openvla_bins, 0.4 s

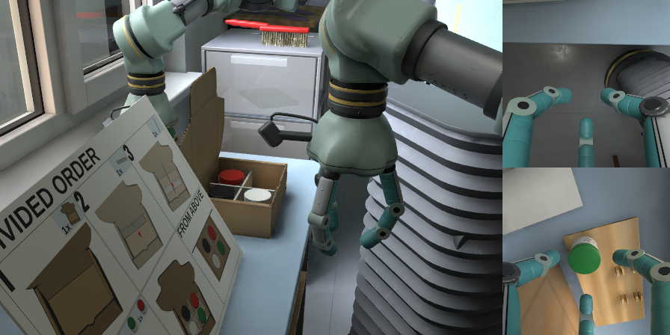R -173 11 896, -2 91 41, -54 -36 76, 71, tips 0 -44 147, 38 22 146, -38 22 147. L 106 76 594, -2 91 41, -32 -39 86, 40, tips 0 28 147, 24 -14 147, -24 -14 147. Base. Camera 1199, 2 -91 -41

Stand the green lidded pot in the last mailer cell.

128 133 131 128 128 128 117 128 133 128 125 126 128 131 126 128 128 128 128 128 128 128 72 128 128 128 128 128 128 128 128 128 128 128 128
